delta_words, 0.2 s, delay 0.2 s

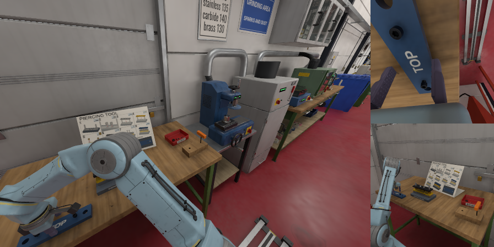R -471 547 205, -1 100 0, 55 1 -83, 63. Base. Camera 585, 0 48 88, 100 0 0

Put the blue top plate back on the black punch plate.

R left 1 down 22 away 2 tipaway 0
